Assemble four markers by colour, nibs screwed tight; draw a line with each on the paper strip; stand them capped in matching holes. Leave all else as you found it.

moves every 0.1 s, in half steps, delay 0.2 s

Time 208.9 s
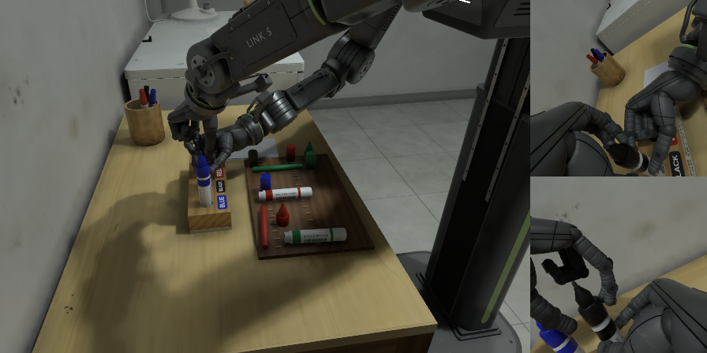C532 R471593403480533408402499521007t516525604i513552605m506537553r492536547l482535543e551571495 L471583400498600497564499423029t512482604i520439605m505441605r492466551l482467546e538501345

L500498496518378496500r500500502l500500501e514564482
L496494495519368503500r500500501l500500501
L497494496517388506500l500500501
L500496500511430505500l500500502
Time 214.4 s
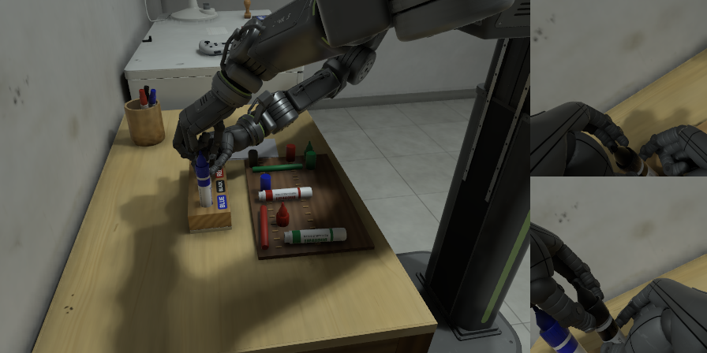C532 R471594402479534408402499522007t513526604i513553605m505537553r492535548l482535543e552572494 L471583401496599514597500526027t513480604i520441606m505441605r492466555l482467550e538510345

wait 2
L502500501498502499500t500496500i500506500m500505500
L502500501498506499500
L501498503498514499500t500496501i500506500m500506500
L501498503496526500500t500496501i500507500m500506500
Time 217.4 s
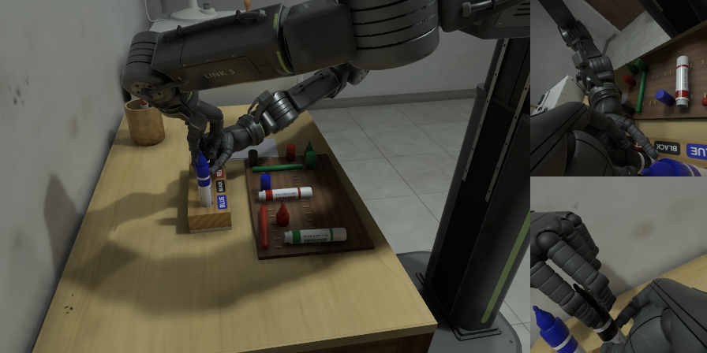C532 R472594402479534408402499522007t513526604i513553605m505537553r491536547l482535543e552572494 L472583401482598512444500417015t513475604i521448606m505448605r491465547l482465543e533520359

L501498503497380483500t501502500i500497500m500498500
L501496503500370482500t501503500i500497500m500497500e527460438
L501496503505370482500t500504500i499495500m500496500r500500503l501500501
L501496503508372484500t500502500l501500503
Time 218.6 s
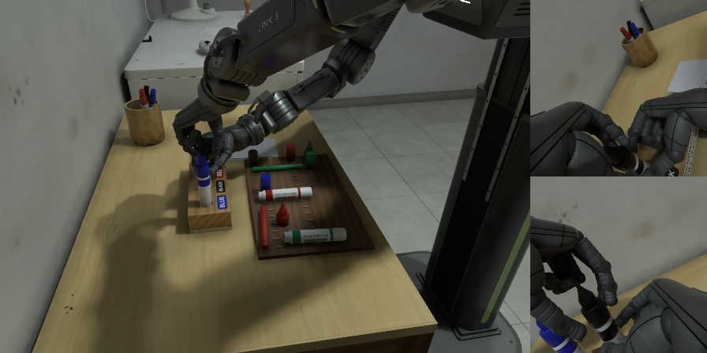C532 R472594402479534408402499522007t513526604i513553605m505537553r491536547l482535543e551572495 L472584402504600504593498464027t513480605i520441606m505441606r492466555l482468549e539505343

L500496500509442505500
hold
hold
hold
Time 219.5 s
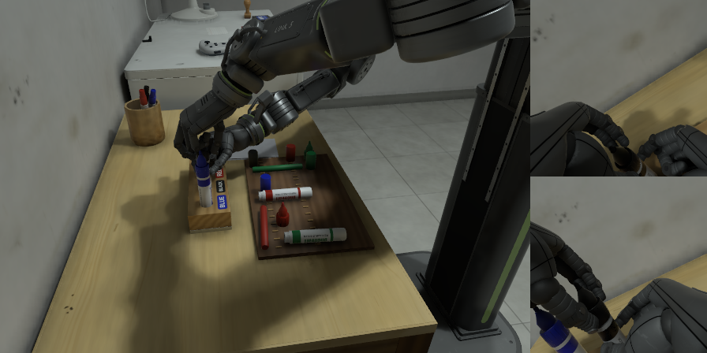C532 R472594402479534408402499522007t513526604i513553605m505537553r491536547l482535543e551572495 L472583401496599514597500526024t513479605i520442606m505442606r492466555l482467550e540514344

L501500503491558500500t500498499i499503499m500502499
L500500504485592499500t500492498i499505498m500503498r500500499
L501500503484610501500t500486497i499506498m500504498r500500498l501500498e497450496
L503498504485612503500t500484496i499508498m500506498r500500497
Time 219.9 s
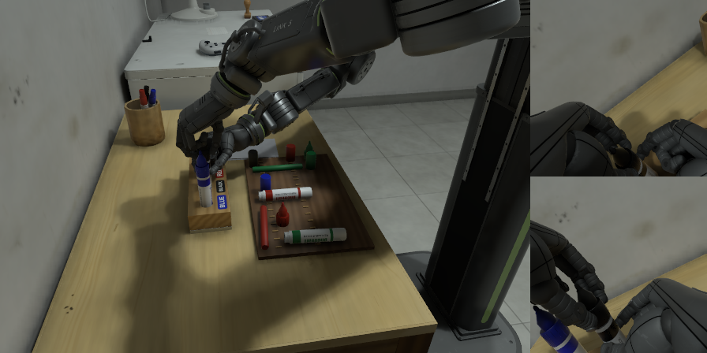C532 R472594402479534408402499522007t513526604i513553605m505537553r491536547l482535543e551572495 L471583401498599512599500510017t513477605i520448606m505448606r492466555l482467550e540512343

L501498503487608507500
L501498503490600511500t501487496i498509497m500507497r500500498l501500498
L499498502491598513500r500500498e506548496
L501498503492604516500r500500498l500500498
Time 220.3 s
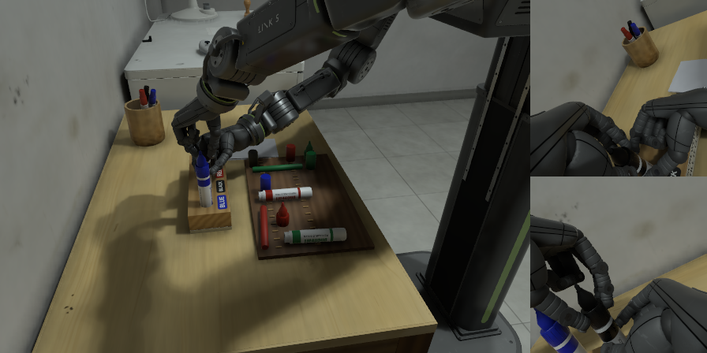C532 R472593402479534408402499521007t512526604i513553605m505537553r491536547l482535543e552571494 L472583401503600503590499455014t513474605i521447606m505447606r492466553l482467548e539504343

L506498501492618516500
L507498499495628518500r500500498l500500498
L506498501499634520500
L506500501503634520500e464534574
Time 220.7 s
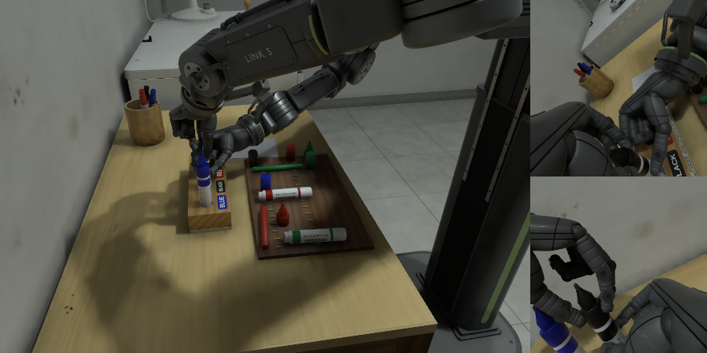C532 R472594402479534408402499522007t513526604i513553605m505537553r491536547l482535543e551572495 L471583401494600496542499409015t513475605i520448605m506448605r492467551l482467546e540513343

L504500500506632519500t500486496r500499498l500499499
L504498500508602515500
L504498502504560509500
hold
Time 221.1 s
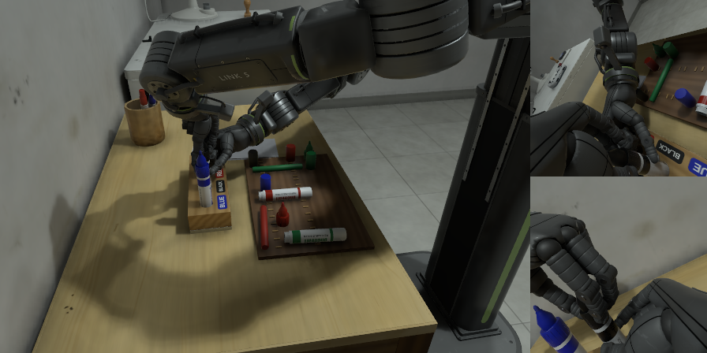C532 R472594402479534408402499522007t513526604i513553605m505537553r491536547l482535543e551571494 L472583401483598506466500406014t513475605i520448605m506448605r492466549l482467544e535520353

L503498499499508502500
Li499508498r499499499l500499499
L502498501
hold
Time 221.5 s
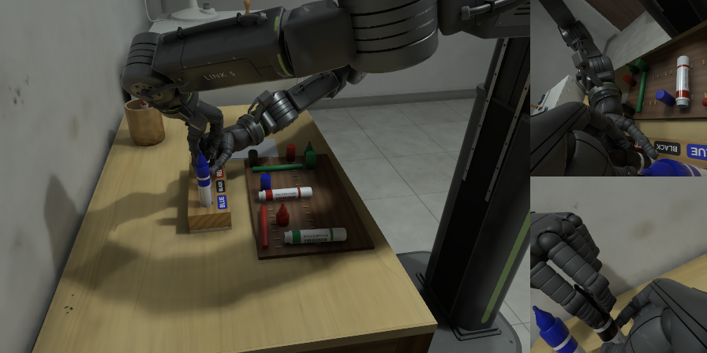C532 R472594403479534408402499522007t513526604i513553605m505537553r491536547l482535543e552571494 L472583401482598513443500418015t513475605i520448605m506448605r492466548l482466543e533521360

hold
L504498502498488499500t501487496i498507498m499506497r500499500
Rt503528488i505474488 L504498502497472496500t500494499i499503499m500503499e507492477
Rt505534482i507468483 L501498503495436493500t500501500i500499500m501500500r500501500
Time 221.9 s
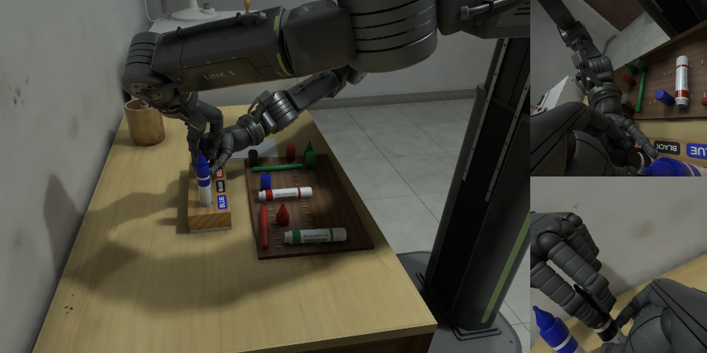C532 R472594402479534408402499522007t513526604i513553605m505537553r491536547l482535543e552571494 L472583401482598513443500418014t513475605i521448606m506448605r491465547l482465543e532521360

Rt505535482i507468482r500501500 L501498503495404488500m500499500r500501500
Ri507467481 L501498503497380483500t501501500i500498500m500499500e536476426
L501498503500370482500t501502500i500498500m500498500
L501498503505370482500t501504500i500496500m500496500
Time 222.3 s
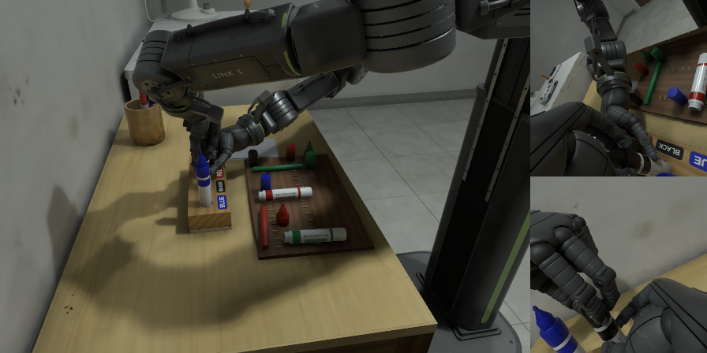C532 R472594402479534408402499521006t513527604i513553605m505537553r492536547l482535543e551572495 L471583401483598504470499405018t512477605i521447606m506446606r491465547l482465543e535520353

L500496504508374484500i500495500m500496499r500501502l500501503e507428474
L501496503511386488500t500502500i499497500r500501505
L502496501514396489500l500501505e491432504
L504498502514404489500l500501503e502480496
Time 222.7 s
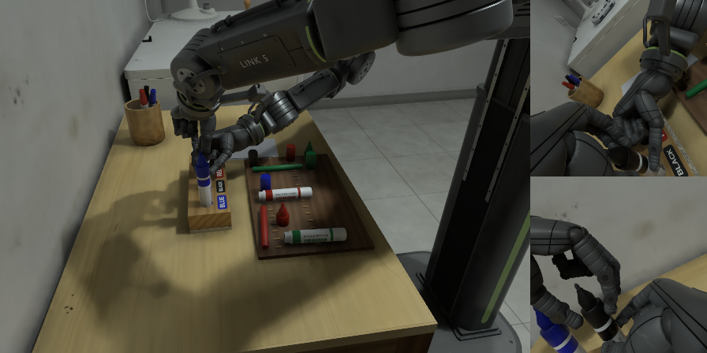C532 R472594402479534408402499521006t513527604i513553605m505537553r492536547l482535543e551572495 L471584401494600495543498410025t513480605i521443606m506442606r491466548l482465543e539511344

Re499500497 L504498502516396490500t500499500r500500502l500500501e514538485
L500498500516382495500r500500502l501500501
L497496496518370500500
L497494496519370503500r500500502l500500501
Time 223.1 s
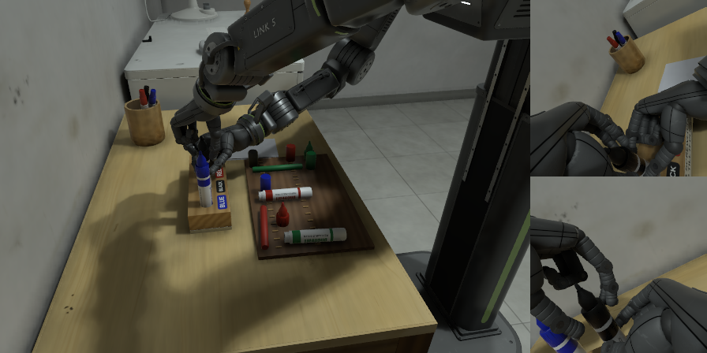C532 R472594403479533408402499521006t513527604i513553605m505537553r492536547l482535543e551572495 L472584402503600502586499449027t513481605i520441606m506441605r492466552l481467547e539505343

L499494497515404506500l500500501
L499496497507446504500l500500501
L500500500
L500500500500494500500l500500501
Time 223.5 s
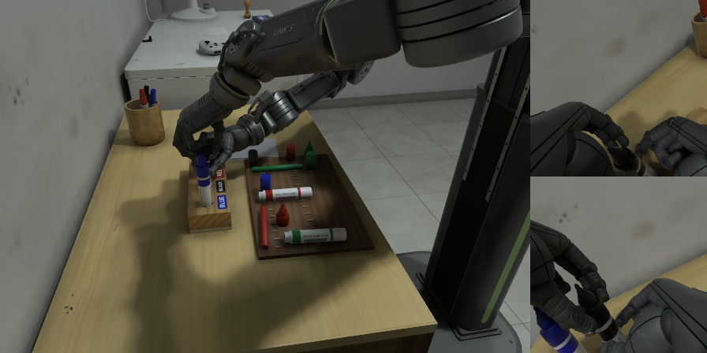C532 R472594402479534408402499521006t512527604i513553605m505537553r492536547l482535543e552572494 L472583401498599513599500517026t513480605i520441606m506441605r492467555l482467549e541516343

L502500501
hold
Lt500494500i500507500m499505500
L502498501500504500500
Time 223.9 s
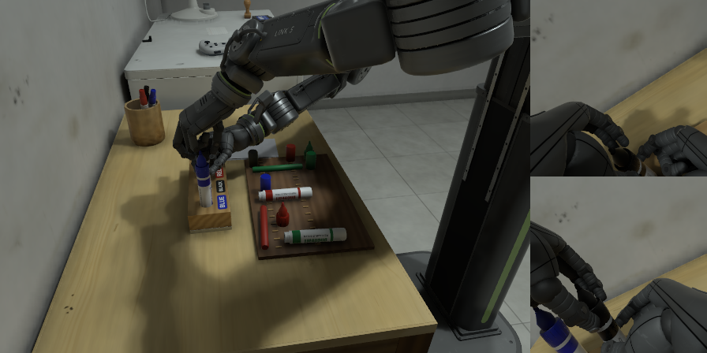C532 R472594402479534408402499522006t513527604i513553605m505537553r492536547l482535543e552572494 L471583401496599514597500526026t513480605i520441606m506441605r492467555l482467550e541517344

L502498501498510499500t500494499i500507499m500505500
L502498501497516501500t500499499i500502499m500505500
L502498501494538499500m500505500e502484492
L501500503488574501500t500493498i499504499m500501499e502468487
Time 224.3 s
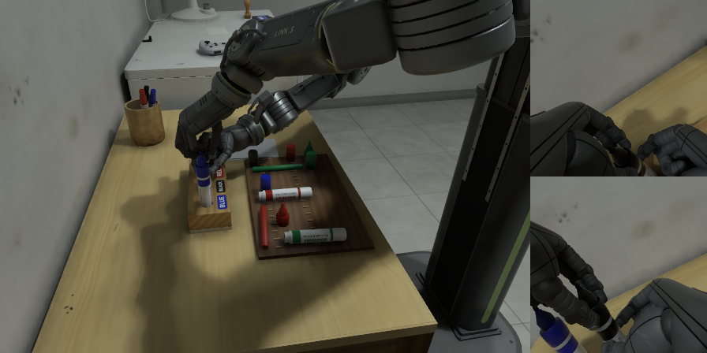C532 R472594402479534408402499522006t513527604i513553605m505537553r492536547l482535543e552572494 L471583401497599514597500523017t513476605i520447606m505446605r492467555l482467550e541517343

L503500504484606501500t500486497i499507499m500502498r500499498l501500498
L503500504483622503500t500486496i499507498m500503498r500500497
L503498504483622507500t501486496i498508498m500505498e486440511
L499496502487614512500t501485496i498509497m500507498r500500498l500500498
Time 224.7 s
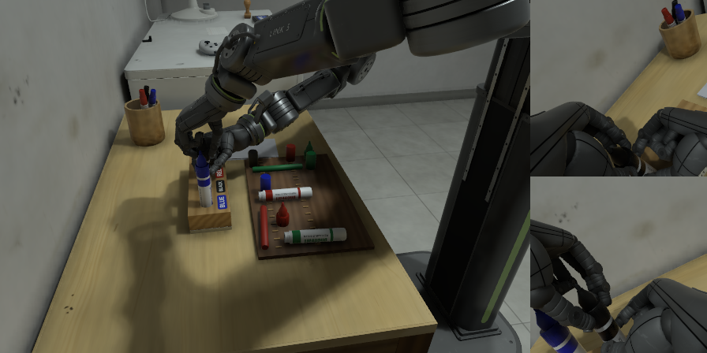C532 R472594403479534408402499522006t512527604i513553605m505537553r492536547l482535543e552572495 L472583401501600508599500488015t513475604i520447606m505447605r492466555l482467549e541513342

L499496502489604512500m500507497r500500498
L501498503491606513500r500500498l500500498
L504498502492618516500r500500498l501499498
L506498501495628518500
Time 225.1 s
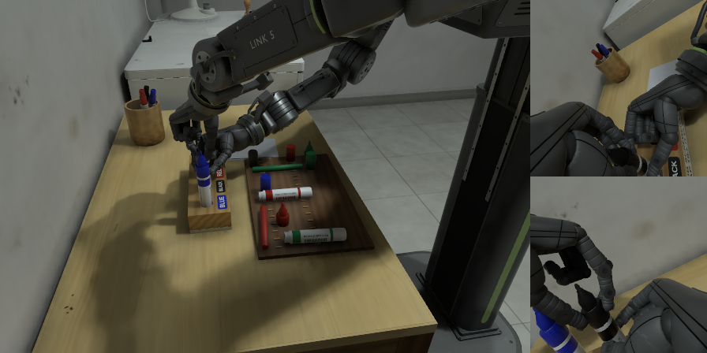C532 R471594403479534408402499522006t513527604i513553605m505537553r492536547l482535543e552571494 L471583401498600497565499424014t513474605i520447606m505447605r492466551l482467547e539507343

L507498499499634520500r500499498l500500498
L506498501503634520500
L507500499506634519500e456524590
L506498501508608515500
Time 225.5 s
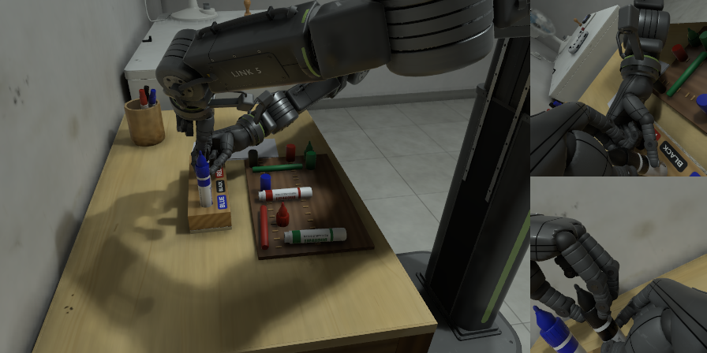C532 R472594402479534408402499522006t513527604i513553605m505537553r492536547l482535543e552571494 L471583401486599499497499400014t513474605i520448606m505447605r492466549l482466544e539518347

Rt506535481i507467482 L504496502504566509500r500499499l500499499
L504496502
hold
hold
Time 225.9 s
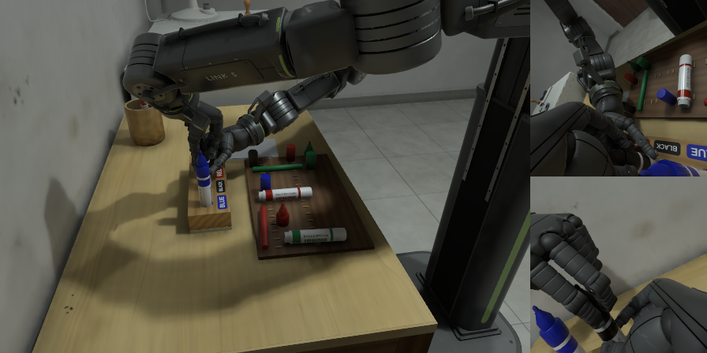C532 R472594403479534408402499522006t513527604i513553605m505537553r492536547l482535543e552572494 L471583401482597513444500417014t514474605i520448606m505447605r492465548l482466543e533521358

hold
L504498502498488499500t500489497i499506498m500504498r500499499
L503498504497472496500t500497499i500502499m500501499r500499500e506496480
L501500503497438492500t500501500i500499500m500499500r500501500
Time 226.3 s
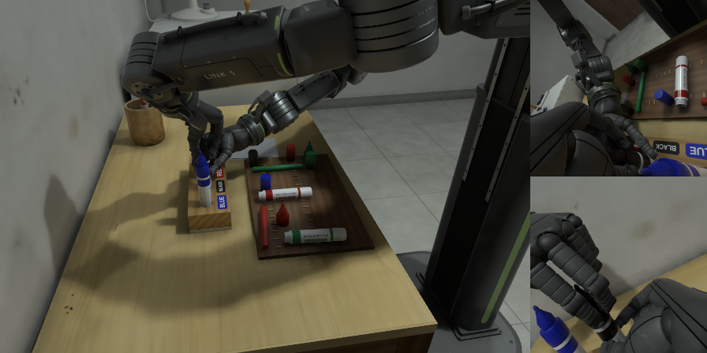C532 R472594402479534408402499522006t513527604i513553605m505537553r492536547l482535543e552572494 L472583401482598512443500418014t514474605i520448606m505447605r492465548l482465543e533521359

L501498503496404487500t500501500i500499500m500499500r500501500e529482434
L501498503497380483500t500501500i500498500m500498500
L501498503500370482500t501502500i500497500m500498500
L501498503505370482500t500504500i500495500m500495500r500500501l500500501e519448454
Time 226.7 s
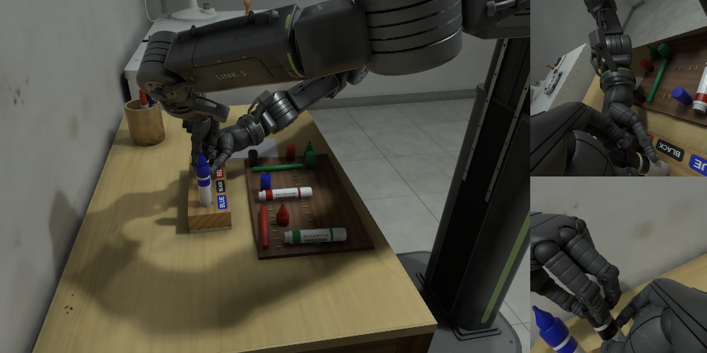C532 R471594403479534408402499522005t513527604i513553605m505537553r492536547l482535543e552572494 L471583401484599503479499402018t513477605i521446606m506445605r492465547l482465543e535520353

L501496503508374484500m500496500l500501503
L501496503511386488500m500498500r500501505
L504496502513398488500t499500500i499500500r500501504l501501504e491432504
L504498502514404491500m500501500l500500503e502482496
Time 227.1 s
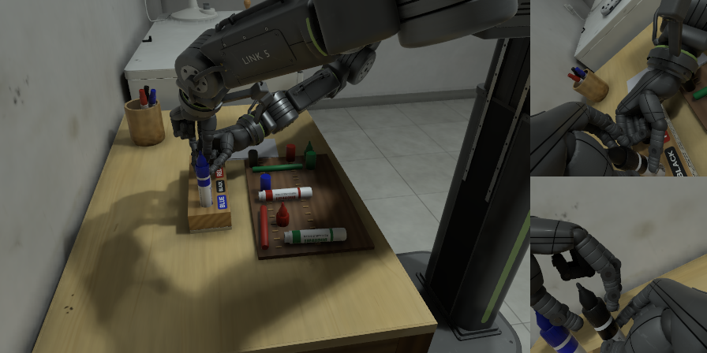C532 R472594402479534408402499521005t513527604i513553605m505537553r492536547l482535543e552572494 L471584401496600496551499414027t513480605i521441606m506441605r492465548l482466545e539511344

L504498502515398492500r500500502
L500498500516384495500l500500501
Rt504534482i507466481 L499496497519374498500r500500502l500500501e508552497
L497496496519370503500r500500503l501501502
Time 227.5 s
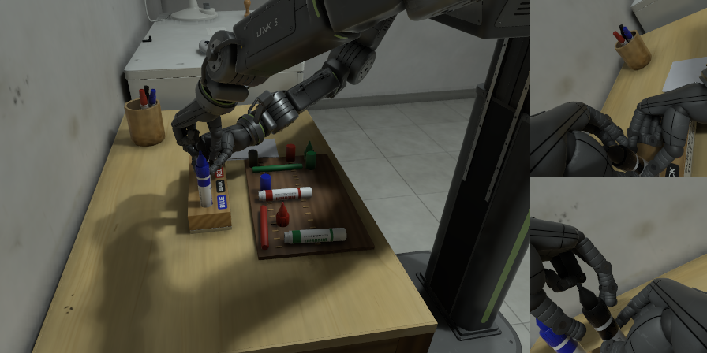C532 R472594402479534408402499521005t513527604i513553605m505537553r492536547l482535543e552572494 L472584401503600503590499456026t513480605i520441606m506441605r492466553l482466548e539505343

L499494497515402506500
L500496500509442505500
hold
hold
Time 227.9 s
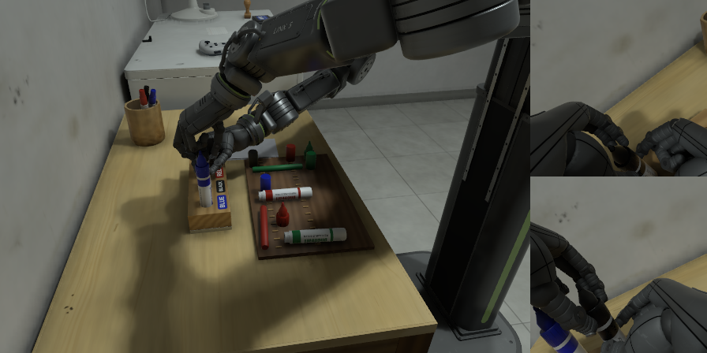C532 R472594402479534408402499522005t513527604i513553605m505537553r492536547l482535543e552572494 L472583401497599513598500520026t513480605i520442606m506441605r492466556l482467550e540514343

hold
hold
L502498501498504499500t500494500i500505500m500504500
L502498501498508499500m500505500
L502498501498514499500t500494500i500506500m500505500
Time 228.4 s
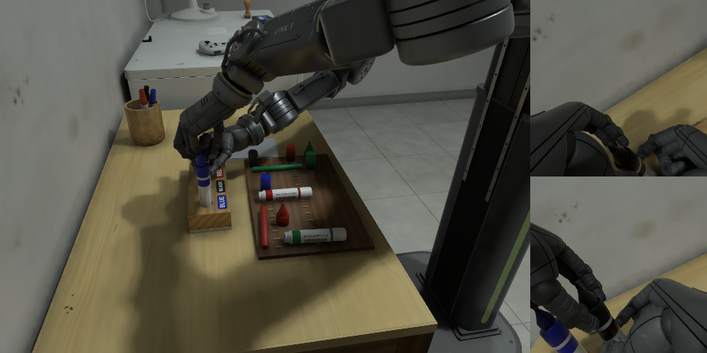C532 R472594402479534408402499522005t513527604i513553605m505537553r492536547l482535543e552572494 L472583401496599514597501526025t513480605i520442606m506442605r492466556l482467550e540515344

L500498500496522500500t500498499i500501499m500505500
L500498500494536499500t500496498i500503499m500501499e501482494
L501500503491552500500t501489497i500505499m500503499r500500498l500500499
L501498503491562500500t501484495i499508498m499504497l500500498
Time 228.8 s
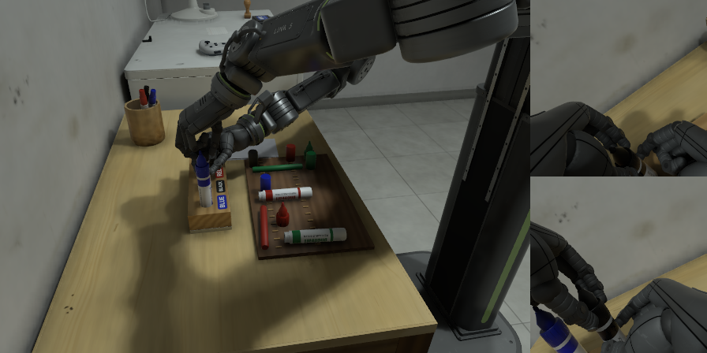C532 R472594402479534408402499522005t513527604i513553605m505537553r492536547l482535543e552572494 L471583401497599512599500517018t513476605i520445605m506447606r492466556l482467550e540514343

L501498503491566500500t500483495i499509498m499506498r500500497
L501498503492566503500t499485495l501500498e496468500
L503498504492566503500i499509497r500500498l501500498
L503498504491566504500r500500498
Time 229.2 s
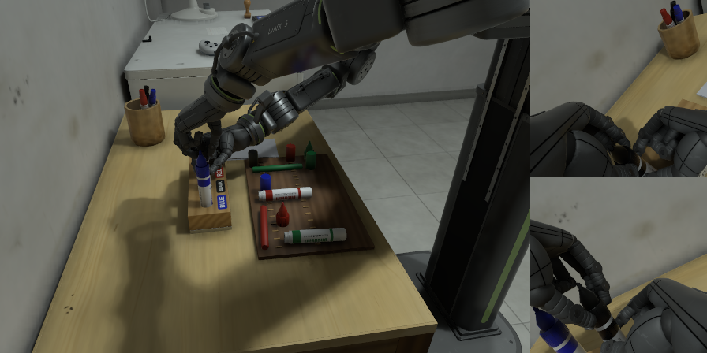C532 R472594403479534408402499522005t513527604i513553605m505537553r492536547l482535543e551572495 L471583401501600507598500482014t515473604i520446606m505447605r492466553l482467548e540510342

L503498504491564504500t497486495m501505498r499500498l500500498
L502498501500500500500
Lt495486495r500500498l500500498
hold
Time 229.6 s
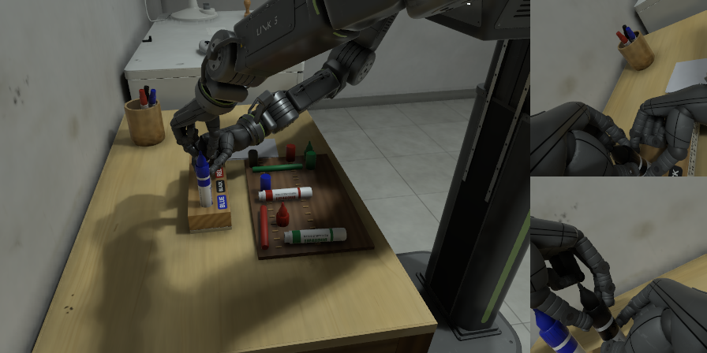C532 R472594403479534408402499522006t513527604i513553605m505537553r492536547l482535543e552572495 L471583401501600502585500448014t516473604i521446606m505448605r492466551l483467546e539505343

Lt494486495r500499498l500499498
hold
hold
L504500502497514501500
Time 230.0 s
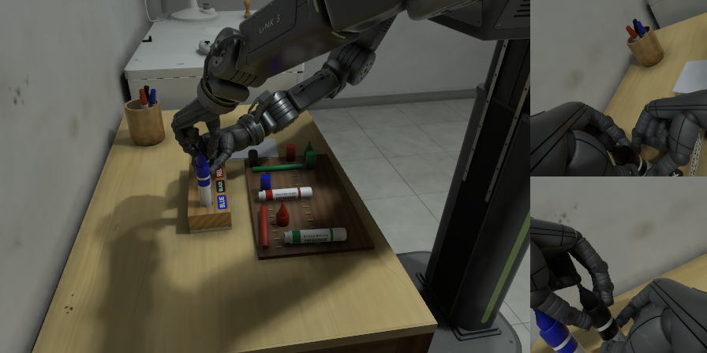C532 R472593403479534408402499522006t513527604i513553605m505537553r492536547l482535543e552572495 L471583401502600504591500459014t515473604i521446605m505447605r492466549l482467544e539505343

L505500503495536502500r500499499l500499499
L504500502494554504500
L503498504493564505500
L503498504494566508500
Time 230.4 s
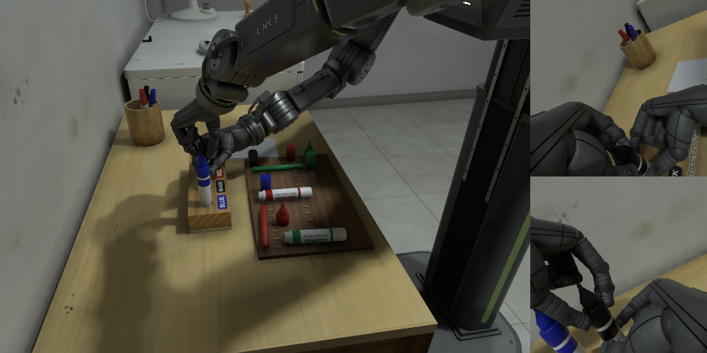C532 R472594403479534408402499522006t513527604i513553605m505537553r492536547l482535543e552572495 L472583401502600502586500449014t515473604i521446605m505447605r492465548l482466543e539504343

L504498505494568508500
L505498503495568509500i498511497m500503499r500499499
L507498504495568509500t502487496m500501499
L507498504495568509500
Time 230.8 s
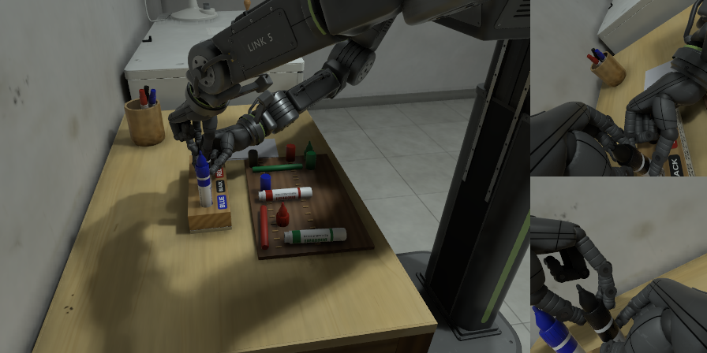C532 R472594403479534408402499522006t513526604i513552605m505537553r492536547l482535543e552572495 L471583401497600498561500421012t510472604i521445605m505451604r492465547l482465543e539506343

L507500504497568510500i498512496
L507500504498568508500
L508500502498568508500
L508500502500568509500t503487496m500499501e483522534
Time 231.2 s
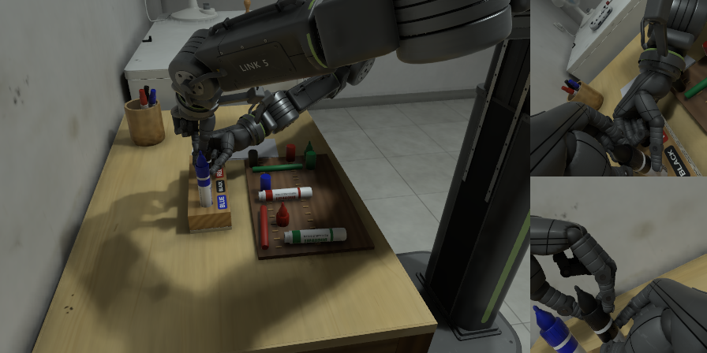C532 R472593403479534408402499522006t513526604i513552605m505537553r492536547l482535543e552572495 L471583401492600497531500405011t509472604i520446605m505451603r492464547l482465542e540515344

Rt505536480i507469482 L507500499500568509500
L507500499502568510500i499510497
L507500499502568510500i499512496
L505500498502568510500
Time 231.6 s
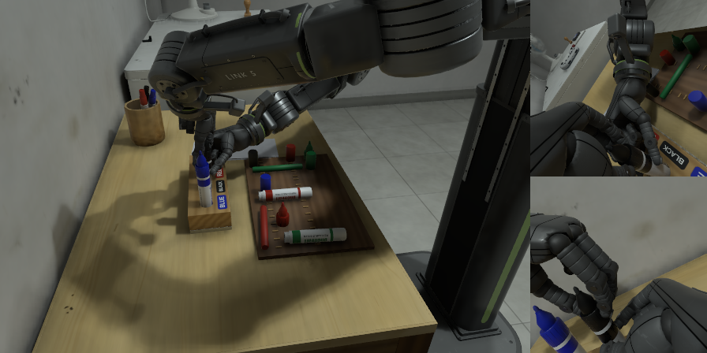C532 R472593403479534408402499522007t513525605i513551605m505537553r492536547l482535543e552572495 L471583401485599502488501401012t512473604i519445605m505450604r492464547l482465542e538519348

L505500498503568508500e471504561
L505500498502554505500
L505498498500534504500
Ri506470483 Li500511497
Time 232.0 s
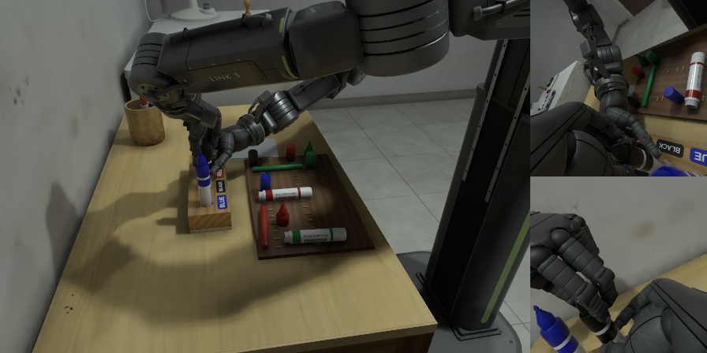C532 R472593402479533408402499522007t513525605i513551604m505537553r492536547l482535543e552572495 L471583402482598511451501413012t512472604i519445605m505450604r492464547l482465542e534521356

Lt500487496m500503499
R503498499 L503498499500498500500i499513496
hold
hold
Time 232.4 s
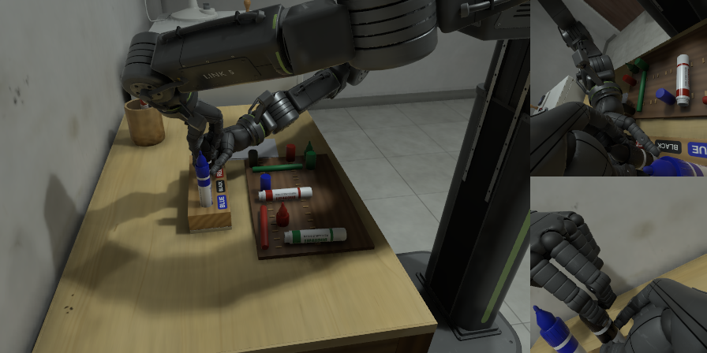C532 R472594402479534408402499522007t513525604i514551604m505537553r492536547l482535543e552572495 L471583402481597513443500418012t513473604i520445606m505451604r492464547l482465542e532521360

R502498501 L504498502
hold
L504498502500498500500t500490497i499509497m500501499
L504498502499488497500t500497500i500502500m500501500
L504498502498470495500t500501500i500499500m500499500
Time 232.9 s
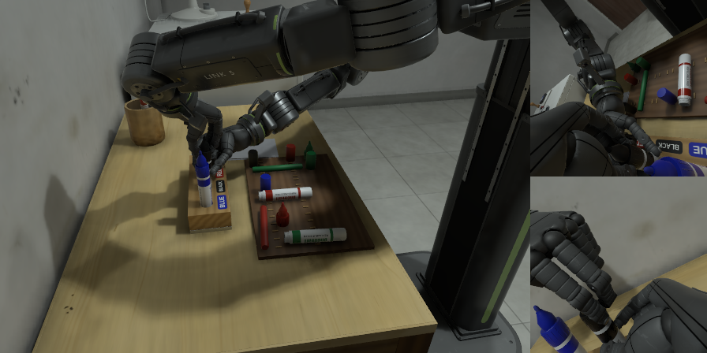C532 R472593402479534408402499522006t513525604i514551605m505537553r492536547l482535543e552572495 L471583402481597513444501417012t513473604i520445606m505451604r492464547l482465542e532521359

L502498501496432491500t500501500i500498500m500498500
L501500503495396484500t500501500i500498500m500498500e534482430
L501498503497370480500t500502500i500497500m500497500
L502496505502364479500t500505500i500496500m500494501r500500501l500500501
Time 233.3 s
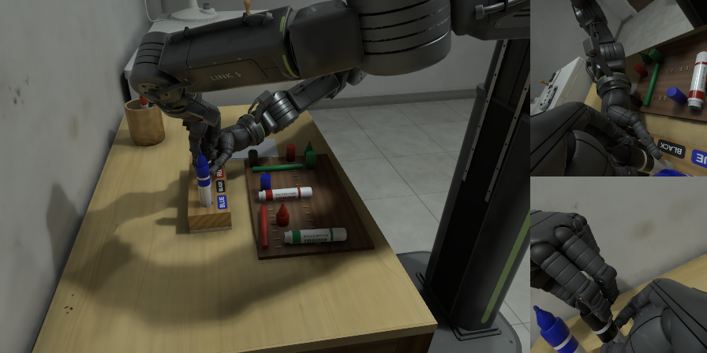C532 R472593402479533408402499522006t512526604i514552605m505537553r492536547l482535543e552572495 L471583402482598507466500406016t513475605i520443606m505450604r492464547l482465542e534521355

L502496505507370481500t501505499i500499500m500494501r500501503l500501504e518442455
L500496504510380485500m500495501l500501503
L501496503513392488500r500502505l501502503
L502496501514402489500t500499500r500500503l501501504e489432508
